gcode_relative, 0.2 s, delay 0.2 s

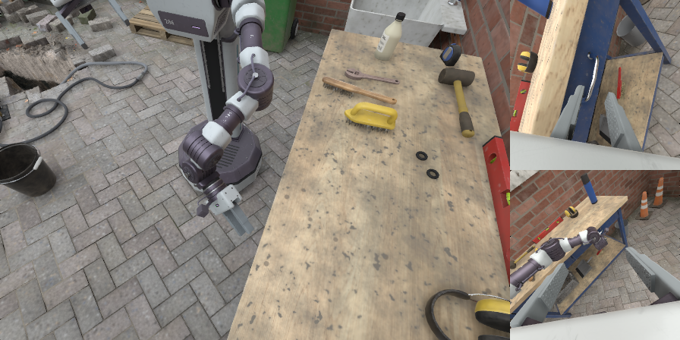R 462 -7 1197, 42 79 -46, 82 -54 -19, 104. L 698 444 833, 42 77 -48, 0 -53 -85, 36. Camera 939 534 1537, -53 -16 -83, -32 95 2

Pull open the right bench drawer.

T2 G91 G1 X4.7 Y9.0 Z-5.2
